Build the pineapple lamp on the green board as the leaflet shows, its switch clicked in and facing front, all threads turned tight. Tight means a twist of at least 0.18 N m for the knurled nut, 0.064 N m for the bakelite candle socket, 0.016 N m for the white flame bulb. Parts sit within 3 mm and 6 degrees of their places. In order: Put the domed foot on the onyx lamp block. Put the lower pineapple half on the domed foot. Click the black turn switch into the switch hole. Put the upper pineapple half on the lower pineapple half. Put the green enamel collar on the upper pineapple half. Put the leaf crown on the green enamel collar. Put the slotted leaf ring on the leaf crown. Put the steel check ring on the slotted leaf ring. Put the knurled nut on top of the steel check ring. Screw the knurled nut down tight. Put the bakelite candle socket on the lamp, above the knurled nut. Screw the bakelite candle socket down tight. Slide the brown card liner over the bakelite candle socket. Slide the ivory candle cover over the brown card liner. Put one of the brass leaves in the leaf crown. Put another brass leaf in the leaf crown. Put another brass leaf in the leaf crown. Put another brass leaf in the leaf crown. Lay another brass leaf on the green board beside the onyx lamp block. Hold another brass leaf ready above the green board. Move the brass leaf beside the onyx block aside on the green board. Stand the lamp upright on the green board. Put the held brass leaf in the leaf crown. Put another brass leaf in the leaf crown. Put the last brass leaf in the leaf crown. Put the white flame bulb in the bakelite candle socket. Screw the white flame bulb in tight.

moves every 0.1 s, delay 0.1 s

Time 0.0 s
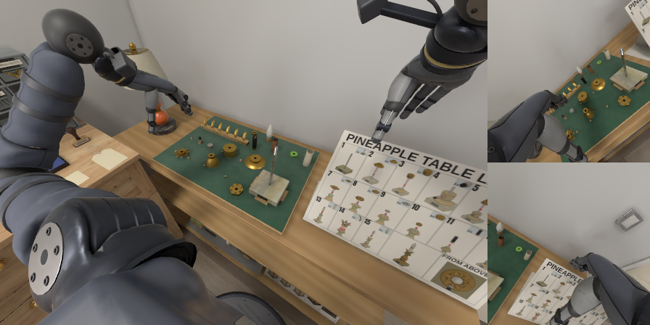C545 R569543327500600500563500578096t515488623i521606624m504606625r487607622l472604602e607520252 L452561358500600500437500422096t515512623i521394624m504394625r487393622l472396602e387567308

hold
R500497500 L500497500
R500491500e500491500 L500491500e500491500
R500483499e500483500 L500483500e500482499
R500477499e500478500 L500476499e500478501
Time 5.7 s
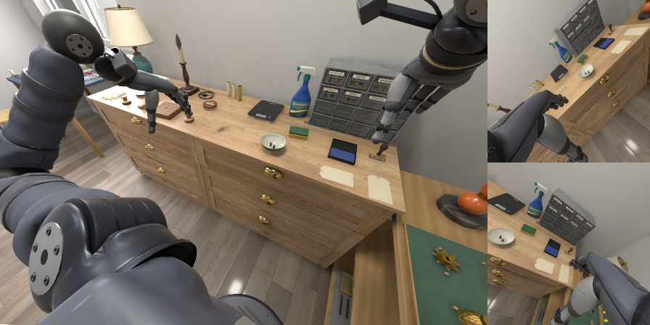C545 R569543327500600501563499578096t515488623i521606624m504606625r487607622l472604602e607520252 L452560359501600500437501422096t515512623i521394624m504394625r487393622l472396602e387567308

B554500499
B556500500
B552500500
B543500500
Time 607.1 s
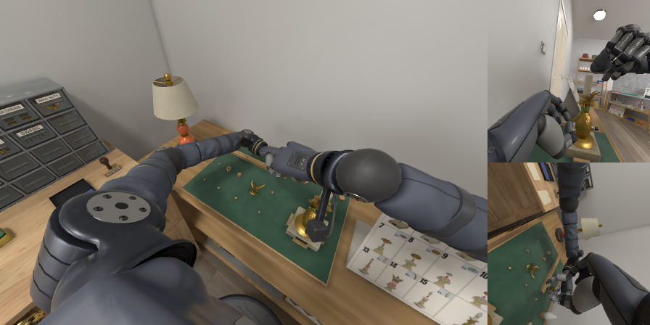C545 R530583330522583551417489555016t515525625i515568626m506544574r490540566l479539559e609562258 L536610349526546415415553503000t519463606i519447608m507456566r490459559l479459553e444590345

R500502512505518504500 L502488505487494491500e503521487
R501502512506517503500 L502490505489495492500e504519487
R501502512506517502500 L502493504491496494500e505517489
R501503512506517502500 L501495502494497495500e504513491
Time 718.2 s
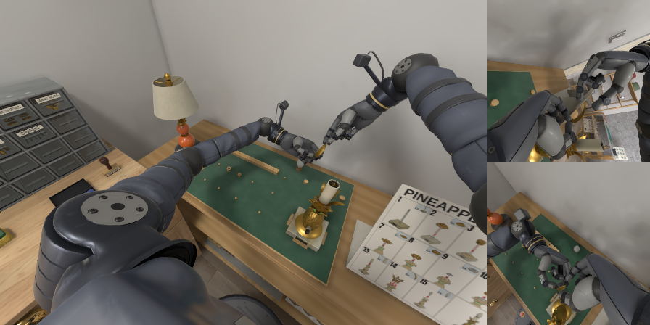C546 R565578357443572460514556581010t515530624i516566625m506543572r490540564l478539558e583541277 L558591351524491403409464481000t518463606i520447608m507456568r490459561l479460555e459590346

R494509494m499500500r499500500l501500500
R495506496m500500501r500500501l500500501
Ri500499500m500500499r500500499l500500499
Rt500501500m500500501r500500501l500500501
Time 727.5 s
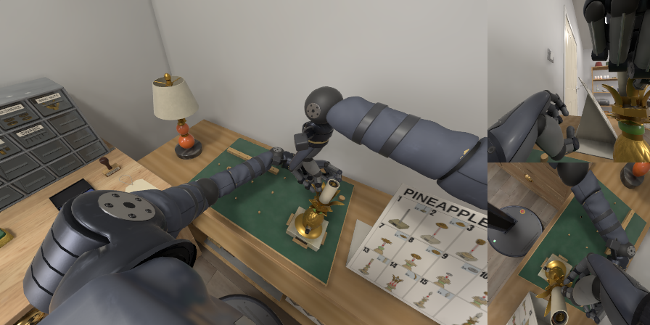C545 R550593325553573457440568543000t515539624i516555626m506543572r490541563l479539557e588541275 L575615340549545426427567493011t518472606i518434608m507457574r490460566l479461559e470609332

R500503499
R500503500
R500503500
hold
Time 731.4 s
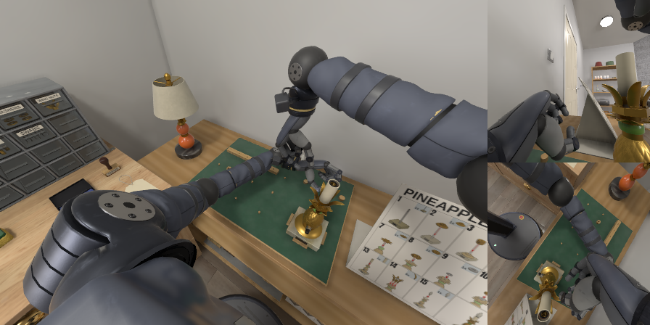C545 R540578333553573457440568543011t515528625i515565625m506543574r490540566l479539559e573533280 L575615340549545426427567493011t518472606i518434608m507457574r490460566l479461559e470609332

R499489500e495490499
hold
R500499500
hold
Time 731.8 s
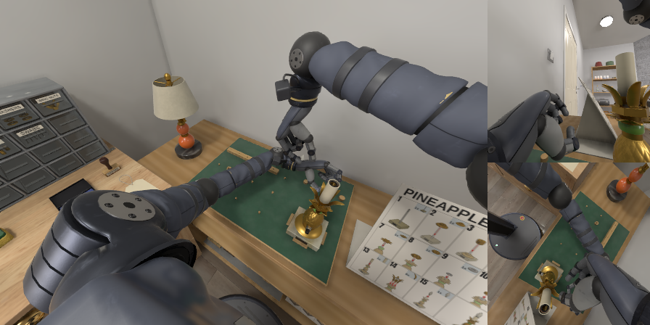C545 R539573333553573457440568543011t515528625i515565625m506543574r490540566l479539559e571528279 L575615340549545426427567493011t518472606i518434608m507457574r490460566l479461559e470609332

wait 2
Lt500503505i499496506
Lt500513514i497484515
Lt499526518i497470516
Lt499533512i499467508
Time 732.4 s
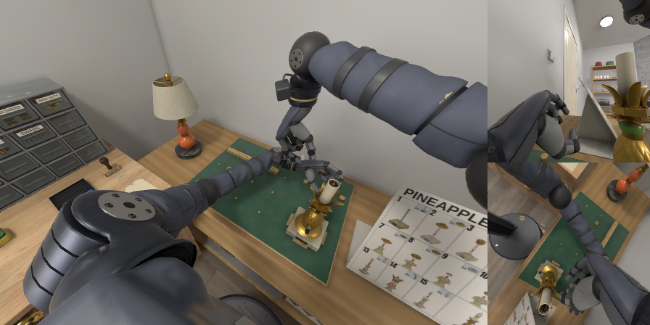C545 R539573333553573457440568543011t515528625i515565625m506543574r490540566l479539559e570528279 L575615340549545426427567493025t518480616i515423620m507457574r490460566l479461559e470609332

Lt499526503
Lt498513498
Lt498506498
hold
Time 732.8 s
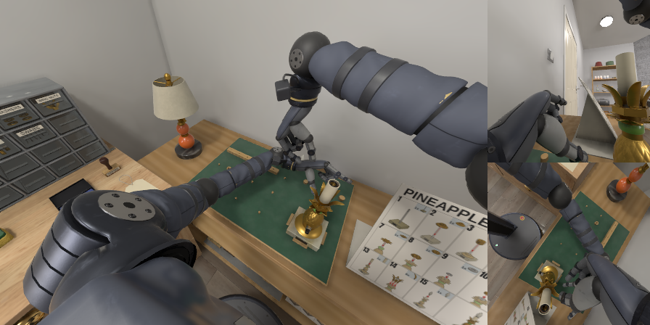C545 R539573333553573457440568543011t515528625i515565625m506543574r490540566l479539559e570528279 L575615340549546426427567493068t516510623i515396624m507457574r490460566l479461559e470609332

hold
R502495501501501501500t501497500i500504500 Lt500487501i500507501
R505490502502502503500 Lt500482502i500512501
R510485503505504506500 L500499502501499501500t500484501i500511500
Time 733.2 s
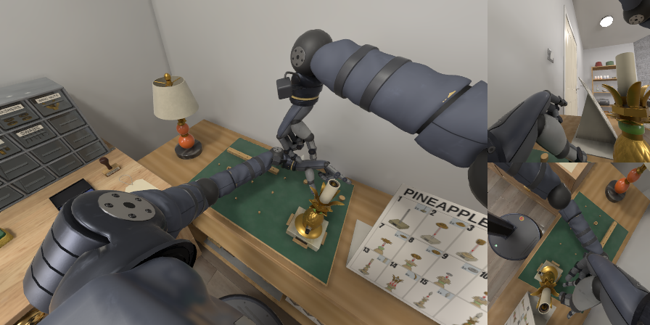C545 R540572333551574457440567544014t515526625i515567625m506543574r490540566l479539559e571528279 L575615340549545426427567493060t515505624i515402626m507457574r490460566l479461559e470609332

R515482503507506508500 L500498506502497503500t500487500i500506499
R521480500509508510500 L499497511504495505500t500488500i500508499
R525481497511509512500e542490477 L497497516506494508500t500487500i500512500
R527485494512510512500e546492471 L495497521507492511500t500489500i500512500
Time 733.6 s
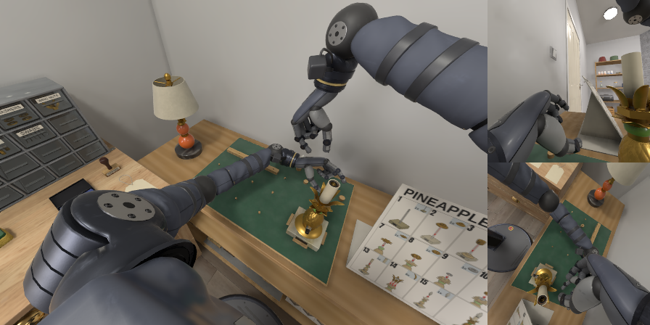C546 R547564334537585462437553557016t515525625i515569625m506543574r490540566l479539559e580525274 L574614344550551430423563492036t515487624i515414625m507457574r490460566l479461559e468608333

R528488492512511511500 L494498523508491513500i500512500
R527490490512511510500 L493500524508491514500t500499500i500505500
R526492489513510509500 L492501525508491515500t500499500i500505500
R526495487513510509500 L491502524508492515500t500498499i500504499m500500499
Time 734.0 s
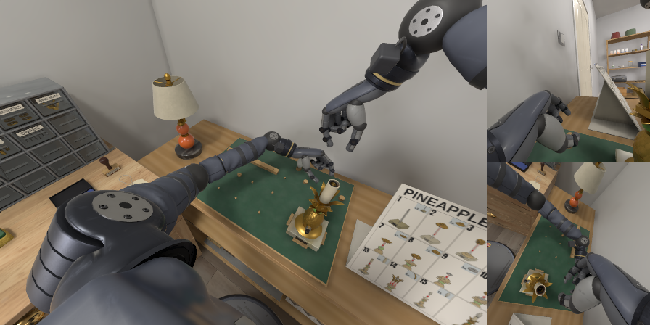C545 R558560331518595475441531575016t515525625i515569625m506543574r490540566l479539559e600524261 L571615355546568444413548487022t515479624i515426625m507457574r490460566l479461559e462601339

R526497486513511509500 L492502524509492515500t500499500i500502500m500499500
R525497485513511508500e532508459 L493502524509491514500t500497499i500504499m500500499r500500499l500500499
R523499485513511507500 L493501524509490514500t500501500i500499500m500500501r500499500l500501500
R521500484514511507500 L494500523509490514500i500499500
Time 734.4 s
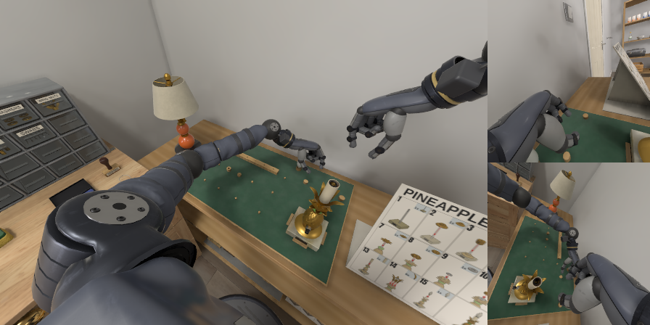C545 R568558326503600493452507587016t515525625i515569625m506543574r490540566l479539559e616528244 L567617366536584459407530480018t515477624i515430625m507457574r490460565l479461559e458592345

R521502483514511507500 L496499523509490513500t500501501r500500501l500500501
R521503482514511506500 L498498523510490512500
R520505481514511505500 L499497523510490512500e506479509
R519506481515511504500 L500496523510489512500
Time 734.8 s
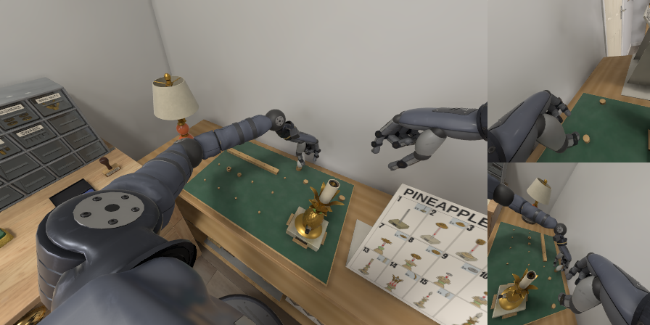C545 R577559319494599515467484593016t515525625i515569625m506543574r490540566l479539559e626535225 L565617377523594476406515469020t515478625i515428625m507457575r490460566l479461560e459584349

R519509480515511504500 L501496523510489512500
R519511480514511503500 L502497522509490511500
R518513480513510502500 L503498521509490510500
R516514483511509502500 L503501517508492509500
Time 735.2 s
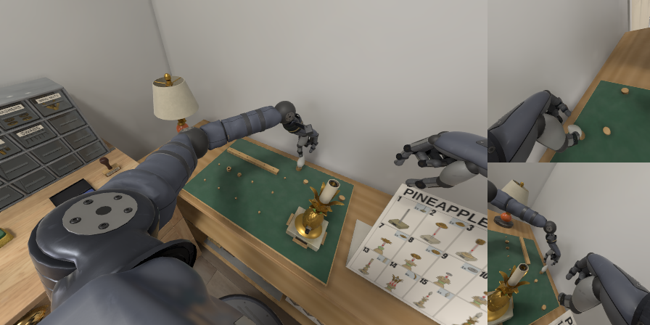C545 R585563312494592538484462591016t515525625i515569625m506543574r490540566l479539559e630543205 L565615388509599491410505456020t515478625i515428625m507457575r490460566l479461560e464576352

R513513486509507501500 L502503513506494507500
R509510490506504501500 L502505508504496504500
R505508493503502500500 L500507504502497503500
R502504497501501500500 L500504502
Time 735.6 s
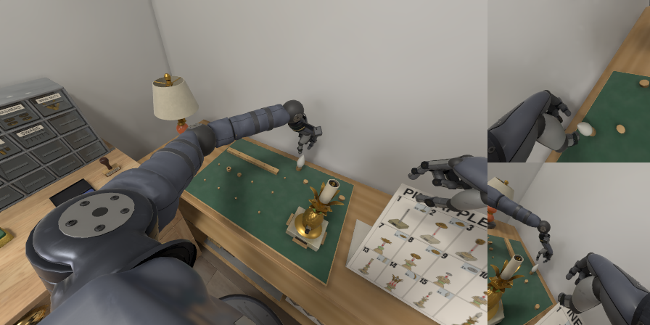C545 R590568307496587549493451587016t515525625i515569625m506543574r490540566l479539559e630550192 L566617393501600500414500449020t515478625i515428625m507457575r490460566l479461560e470574353

L500501501
R500500500
hold
hold
L500505499t500497499i500501500
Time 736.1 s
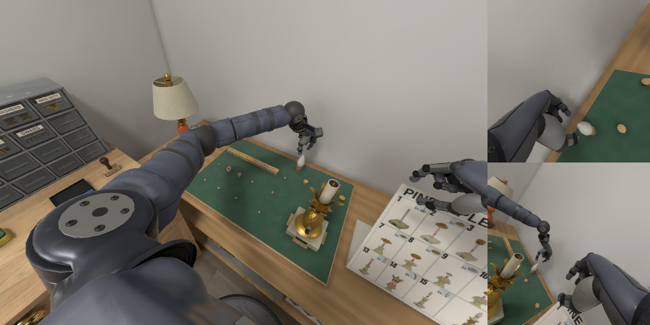C545 R590569306496587549493451587016t515525625i515569625m506543574r490540566l479539559e630551190 L566618393500600500415500448020t515478625i515428625m507457575r490460566l479461560e471574352

L501512499t500494499i500503500m500500498r500500498l500500498
L501518499t500498500i500500501m500500499r499500500l500500499
L501521499t500496500i500503500m500500498r500500498l500500499
L500517499t500502500i500501500m500500501r500500501l500500501
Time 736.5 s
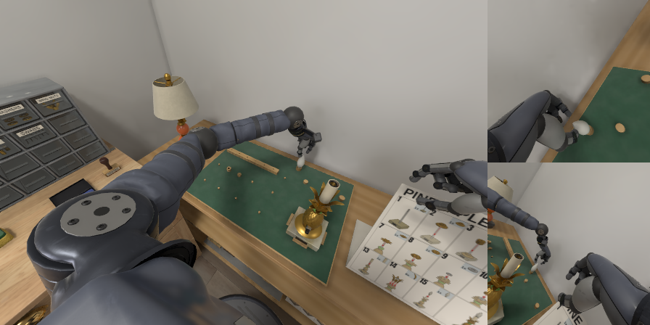C545 R590569306496587549493451587016t515525625i515569625m506543574r490540566l479539559e630551190 L566623393500600500415500448016t515474624i515429626m507457573r490460565l478461559e471576352

R500500500 L500511500t500502500
L500505500
hold
hold
